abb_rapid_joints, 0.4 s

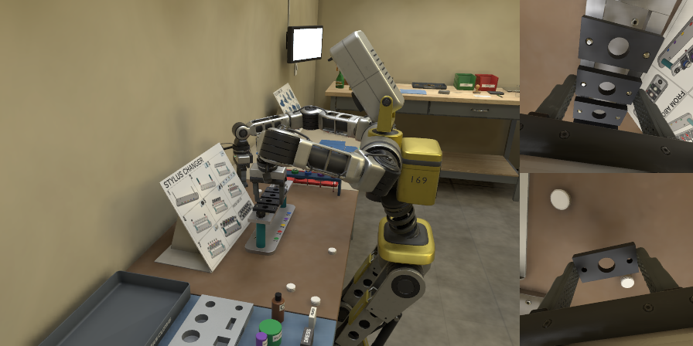R joints 93 27 -102 61 97 -82 4, 575 -200 71, 1 0 -100, 49 -87 0, 73. L joints 115 34 -113 113 -71 65 162, 386 76 132, 0 -18 -98, 100 0 0, 73. Torso joints 402. Base. Camera 63 1332 707, 26 -90 -35, -96 -27 0
T_ROB_R: MoveAbsJ [93.2,27.0,-102.1,61.1,97.4,-81.9,3.9], vmax, fine, tool0;
T_ROB_R: g_MoveTo 72.8;
T_ROB_L: MoveAbsJ [115.1,34.2,-112.9,113.4,-70.7,65.1,161.9], vmax, fine, tool0;
T_ROB_L: g_MoveTo 72.8;
Set_torso [401.8];
Set_base [0.0,0.0,0.0];

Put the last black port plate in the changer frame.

T_ROB_R: MoveAbsJ [99.4,31.1,-101.7,78.4,99.2,-85.1,-0.4], vmax, fine, tool0;
T_ROB_R: g_MoveTo 62.9;
T_ROB_L: MoveAbsJ [114.9,34.0,-113.1,113.4,-70.9,65.0,162.0], vmax, fine, tool0;
T_ROB_L: g_MoveTo 62.8;
Set_base [-0.1,0.0,0.0];
